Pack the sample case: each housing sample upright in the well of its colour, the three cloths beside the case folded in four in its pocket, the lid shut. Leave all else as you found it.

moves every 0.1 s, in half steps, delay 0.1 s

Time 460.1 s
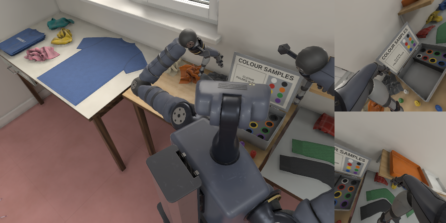C548 R609650388500600500588500548096t515488623i521606624m504606625r487607622l472604602e622614304 L536675463500600501412500453096t515512623i521394624m504394625r487393622l472396602e455679448

hold
Lm500502500
Li498500500m500519499r500511501l500502501
Li496500500m500544485r500542494l502524507
Li495500500m501556462r502564467l506554496
Lm502542456r503552448l507562468
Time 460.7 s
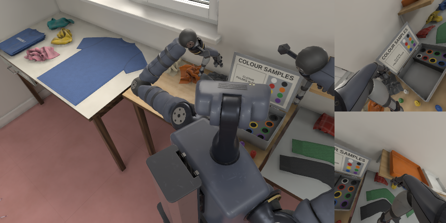C548 R609650388500600500588500548096t515488623i521606624m504606625r487607622l472604602e622614304 L536675463500600501412500453081t515512623i517394624m504438610r488436614l474422609e455679448

Li498500500m502519468r502525456l504539454
Ll502512462
Lm501501494r500500495
Lm500500495r500499495l501500495
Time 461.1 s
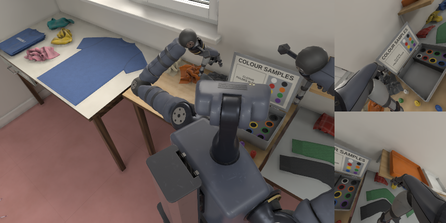C548 R609650388500600500588500548096t515488623i521606624m504606625r487607622l472604602e622614304 L536675463500600501412500453072t515512623i516395624m506457579r490461571l478461563e455679448

Lm500500497r500500498
Li502500500m499499511r500500498
Li505500500m498483536r500500498
Li507499500m499460547r500500498
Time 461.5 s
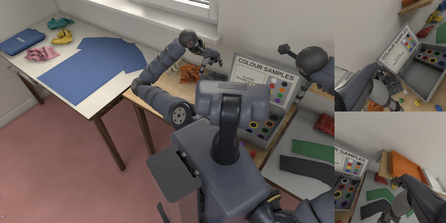C548 R609650388500600500588500548096t515488623i521606624m504606625r487607622l472604602e622614304 L536675463500600501412500453071t515512623i517395624m506457582r490460568l479461560e455679448

Li506499500m501445535l500500499
Lm502453515r500500499
Lm501473502
Lm500488500
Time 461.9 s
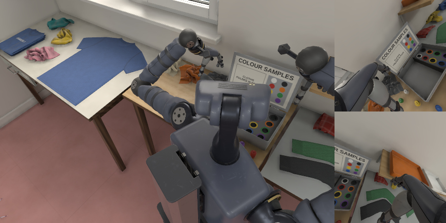C548 R609650388500600500588500548096t515488623i521606624m504606625r487607622l472604602e622614304 L536675463500600501412500453096t515512623i523394624m506401625r490460566l479461560e455679448

hold
B497500505
B490500518
B481499535
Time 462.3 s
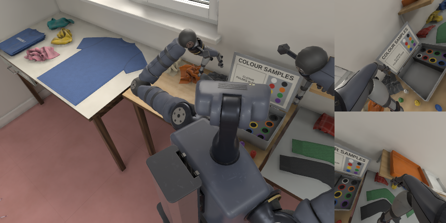C548 R607650389500600500587500549096t515488623i521606624m504606625r487607622l472604602e621614305 L533675463499600500413500451096t515512623i524394624m506394625r490460566l479461559e451679446

L490498499 B473499552
R489496500 B467498562
B463498568
B463498568
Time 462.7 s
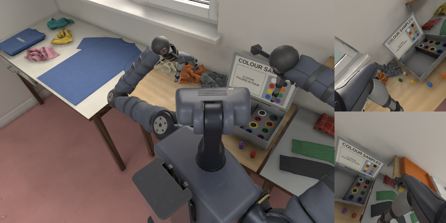C548 R586650396500600500579500562096t515488623i521606624m504606625r487607622l472604602e615614313 L502675458500600500421500439096t515512623i524394624m506394625r490460566l479461559e429679433

L500498497 B466498563
B471498554
B478499539
L506502503 B487499521
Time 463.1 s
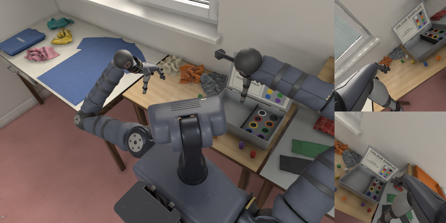C548 R561650399500600500566500575096t515488623i521606624m504606625r487607622l472604602e604614324 L467675445500600501433500426096t515512623i524394624m506394625r490460566l479461559e399679406

R507502501 L509500503
R510502501 L511500503
R507502501
hold
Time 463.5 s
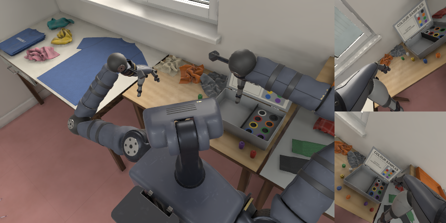C548 R559650399500600500565500576096t515488623i521606624m504606625r487607622l472604602e601614325 L464675443499600500435500424096t515512623i524394624m506394625r490460566l479461559e393679400

hold
hold
hold
hold
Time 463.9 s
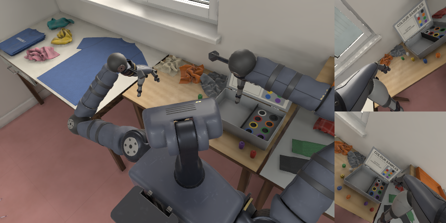C548 R558650399500600500565500576096t515488623i521606624m504606625r487607622l472604602e601614325 L464675443500600500435500424096t515512623i524394624m506394625r490460566l479461559e393679400

R504500496 L509500506t500499500i500501500m500501500 B500500500
R507502493 L517502511500502500500i500503501
R515504487 L534506525500506500500t500493502i500505502m500505500l500499500
R524508481 L548512536500508500500t500496501i500504501
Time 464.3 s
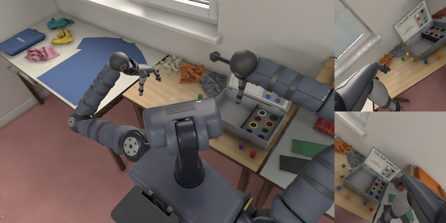C548 R560650398500600500565500576096t515488623i521606624m504606625r487607622l472604602e603614324 L467676446500600500433500426096t515510623i524396625m506395625r490460566l479461559e394676402

R529510476 L563518545500510500500
R534510474 L567520549500512500500t500497500i500503500m500504500
R532510473 L567524549501512499500i500499499
R532510473 L565528548501510499500t500496500m500505500
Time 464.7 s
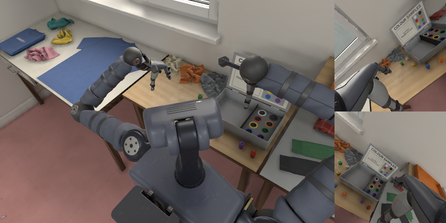C548 R566652393500600500565500576096t515488623i521606624m504606625r487607622l472604602e607616319 L479679455499600500428499431089t515506624i523404627m506400625r490460566l478461559e398670408

R532510473 L564532546501510499500
R534510471 L563534545501512499500t500495500i501500498m500505500
R534510471 L561536543501512499500t500495501i501495499m500502500
R534510471 L558538543500512500500t500484501i500501500m500507500r500499498l501500498e538462532
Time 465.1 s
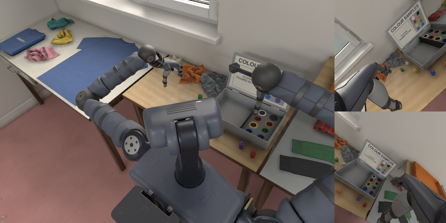C548 R574655387500600500565500576096t515488623i521606624m504606625r487607622l472604602e614620311 L494687466499600500422500438081t515500625i524404627m506405625r490460566l478461559e406661418

R534510474 L556540541500510500500t500497500i500501499m500504500r500499500l501500500e540458531
R534510474 L554540539501510499500t500499499i500508499m500505500e540460528
R532510473 L551542536501512499500t500502499i500506498m501503500r500500501e541464527
R534510471 L551544534501512499500t500498499i500508499m501505500e548464528
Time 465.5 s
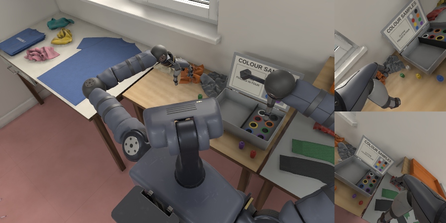C548 R580657382500600500565500576096t515488623i521606624m504606625r487607622l472604602e618623305 L505695473499600500417499444071t515495625i524408626m506410625r490459566l479461559e413654423

R534512471 L550548532501510499500t500496500i500504500m500504500e553462526
R534512471 L547550532501510499500t500495500i500503500e555468526
R532510473 L546554531501508499500t501482499i500509500m500509499r500500498l500500498e557476525
R532510473 L543562528501508499500t500495500i500505500m500505500r500500501l500501500e564480526
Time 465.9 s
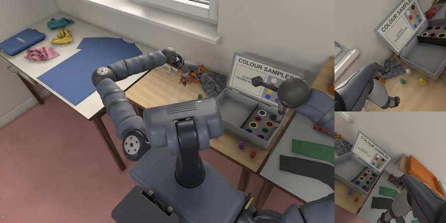C548 R588659375500600500565500576096t515488623i521606624m504606625r487607622l472604602e623628295 L516707481499600500413499451057t516488624i524415625m506416625r490460566l479460559e427645431

R532510473 L540568528500508500500i500505500m500504500r500500501e568484525
R534510474 L538568527500508500500t499497500i500503500m500503500r500499500e567494523
R529510476 L534566522501508499500t499500500m500502500r500499500l500500501e561504521
R527508479 L527558518501506499500t500494500i500503500m500503500r500500499l500499500e551508517
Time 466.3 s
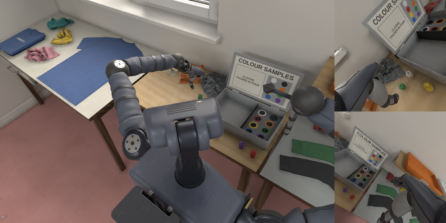C548 R594661370500600500565500576096t515488623i521606624m504606625r487607622l472604602e625631288 L524719486499600500410499456047t515483624i523421625m506421625r490459566l479461559e438643435

R518504484 L517542511501504499500t500502500m500501500r500501500e537506511
R510502490 L510526507e521506507
Le510504504
hold
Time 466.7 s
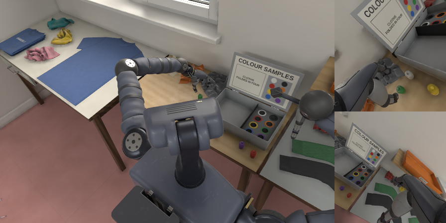C548 R598662367500600500565500576096t515488623i521606624m504606625r487607622l472604602e626634283 L527728488500600500409500458045t515483624i523423625m506423625r490460566l479461559e447645437

R500500500
L501500499
hold
L500504500
L499510499
